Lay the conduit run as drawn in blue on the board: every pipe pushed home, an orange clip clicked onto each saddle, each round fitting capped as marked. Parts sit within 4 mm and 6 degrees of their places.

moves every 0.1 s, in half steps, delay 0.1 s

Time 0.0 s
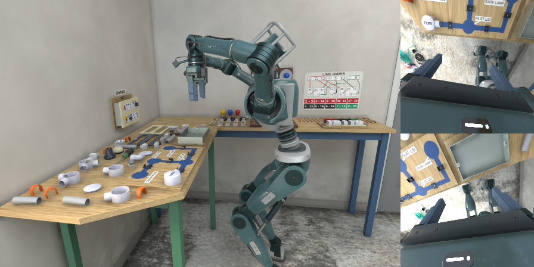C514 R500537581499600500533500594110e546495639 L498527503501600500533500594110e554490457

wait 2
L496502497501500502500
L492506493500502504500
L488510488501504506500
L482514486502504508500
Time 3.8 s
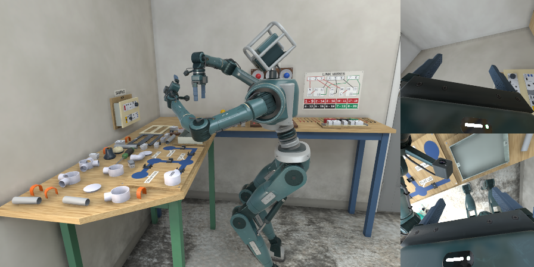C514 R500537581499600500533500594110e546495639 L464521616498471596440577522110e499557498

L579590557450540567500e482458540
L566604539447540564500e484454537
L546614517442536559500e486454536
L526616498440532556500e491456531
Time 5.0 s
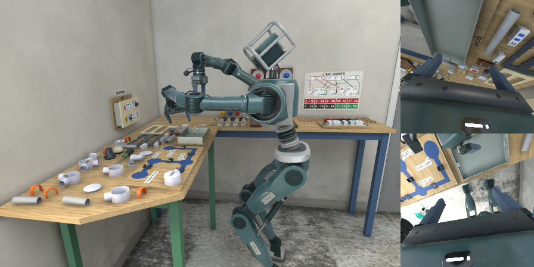C514 R500537581499600500533501594110e546494639 L467575603517592535403510521110e495531517

L460506437460502519500
L464500444466502517500
L470496452471500514500
L477494462477498511500
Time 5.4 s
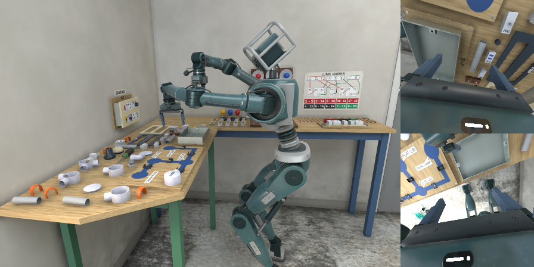C514 R500537581499600500533500594110e546495639 L459575590505599510402503520110e495526519

L483494470482498509500e500494509
L489494481487498506500
L496498491
L499498498498500501500
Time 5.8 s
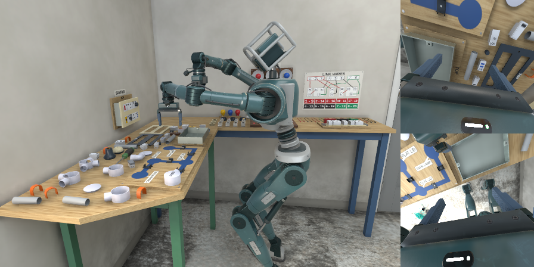C514 R500537581499600500533500594110e546495639 L457574586500600500402500519110e496525521

hold
L500500500
hold
R504500507 L497500504500500500460
R512500521500498500500 L490502512500500500460
R524500544500496500500 L482508522499502498460
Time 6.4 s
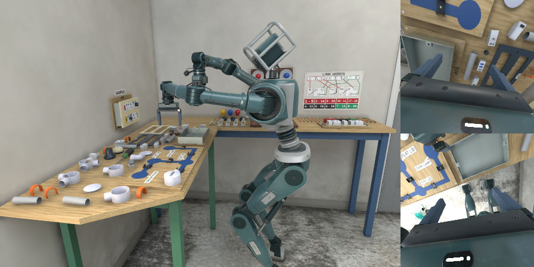C514 R501537582499600500532500595110e547495641 L456574587500600500402500519100e496525522

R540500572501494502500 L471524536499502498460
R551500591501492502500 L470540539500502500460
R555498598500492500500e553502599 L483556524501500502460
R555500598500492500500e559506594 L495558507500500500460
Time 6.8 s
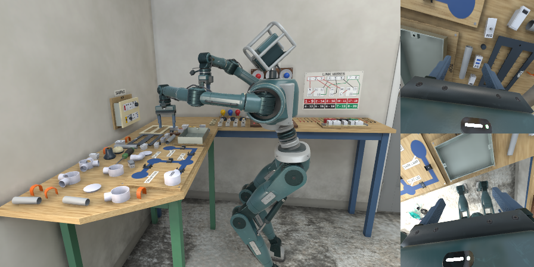C514 R511537600498600500527501596110e555495660 L451582594501600500402501520064e497529534

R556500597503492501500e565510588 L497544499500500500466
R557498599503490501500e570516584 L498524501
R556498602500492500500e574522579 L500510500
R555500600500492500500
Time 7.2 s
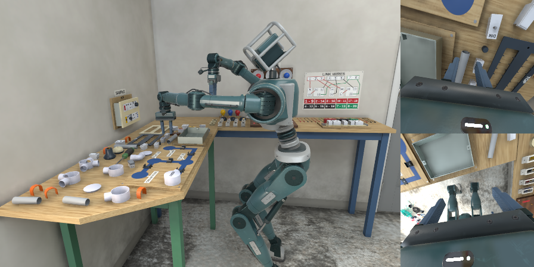C514 R523537622497600500521501598110e570498679 L450588593501600500402501520030e497532534

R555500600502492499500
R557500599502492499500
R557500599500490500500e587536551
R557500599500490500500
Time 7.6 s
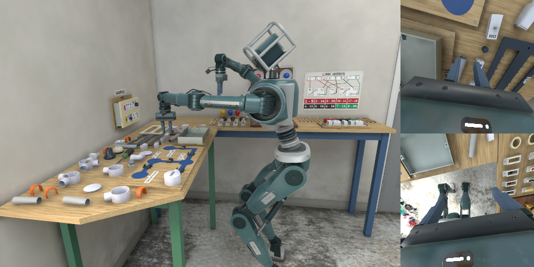C514 R535537643496600500515501599110e588506692 L450588593501600500402501520030e497532534

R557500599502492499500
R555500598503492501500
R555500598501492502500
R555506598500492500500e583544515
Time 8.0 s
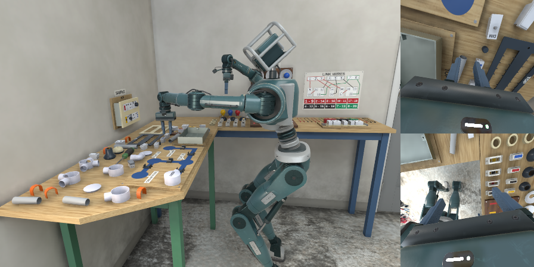C514 R547537664494600500508500600110e607517699 L450588593501600500402501520030e497532534

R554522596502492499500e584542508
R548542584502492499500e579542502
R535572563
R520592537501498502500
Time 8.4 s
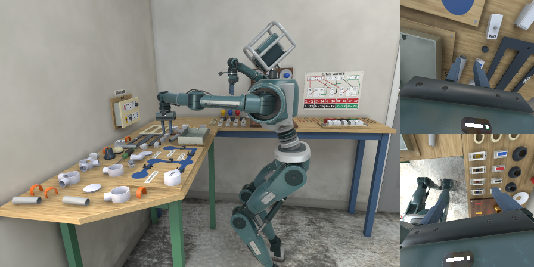C514 R557546682494600500503500600110e623527700 L451588593501600500402501520030e497532534

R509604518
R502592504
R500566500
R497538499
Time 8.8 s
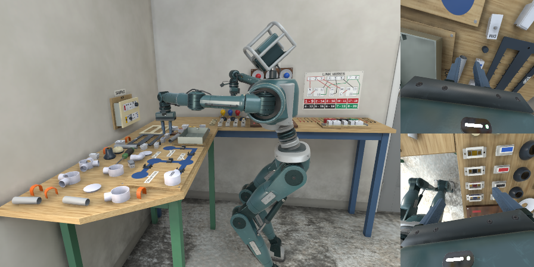C514 R558566684494600500502500600110e631534699 L450588593501600500402501520030e497532534

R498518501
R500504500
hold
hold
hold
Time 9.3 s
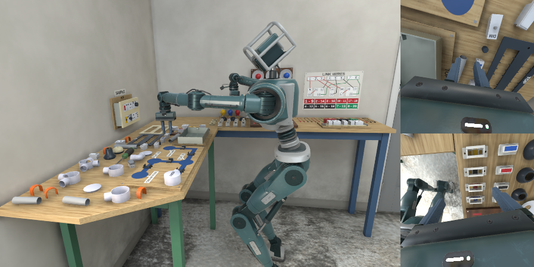C514 R558568684494600500503500600110e632535699 L450588593501600500402501520030e497532534

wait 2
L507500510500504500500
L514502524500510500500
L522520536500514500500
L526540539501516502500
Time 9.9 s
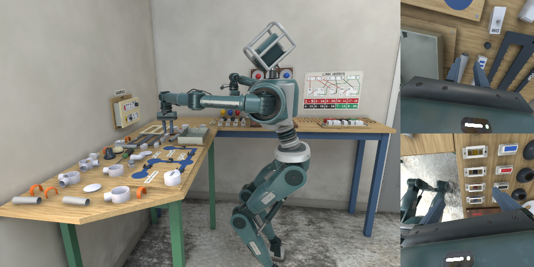C514 R558568684494600500503500600110e631535699 L453590598501600500403501526030e497533537

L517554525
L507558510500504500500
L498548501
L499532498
